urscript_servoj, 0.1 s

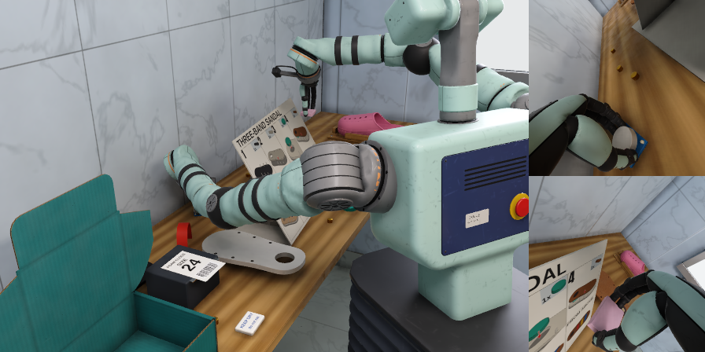R joints 121 20 -100 49 -126 104 -119, 649 -27 268, 0 0 -100, 75 -66 0, 41, tips 13 11 105, 20 64 105, 6 64 105. L joints 58 30 -6 46 72 -76 -14, 686 299 17, 0 0 -100, -86 52 0, 29, tips 13 -18 105, 20 -59 105, 5 -60 105. Torso joints 219. Base. Camera -626 674 695, 84 -37 -40, -41 -91 -2
servoj([2.1078, 0.3509, -1.7443, 0.8617, -2.2016, 1.8219, -2.0822]) # right
rq_move(125) # right
set_thumb([0.013, 0.011, 0.105]) # right
set_index([0.020, 0.064, 0.105]) # right
set_middle([0.006, 0.064, 0.105]) # right
servoj([1.0074, 0.5322, -0.1005, 0.8084, 1.2596, -1.3293, -0.2453]) # left
rq_move(165) # left
set_thumb([0.013, -0.018, 0.105]) # left
set_index([0.020, -0.059, 0.105]) # left
set_middle([0.005, -0.060, 0.105]) # left
set_torso([0.219])
set_base([0.000, 0.000, 0.0000])

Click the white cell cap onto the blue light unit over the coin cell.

rq_move(171) # right
set_thumb([0.013, 0.021, 0.104]) # right
set_index([0.019, 0.061, 0.105]) # right
set_middle([0.005, 0.058, 0.104]) # right
servoj([1.0108, 0.5328, -0.0998, 0.8028, 1.2606, -1.3291, -0.2484]) # left
rq_move(164) # left
set_thumb([0.013, -0.017, 0.105]) # left
set_index([0.020, -0.060, 0.105]) # left
set_middle([0.005, -0.061, 0.105]) # left
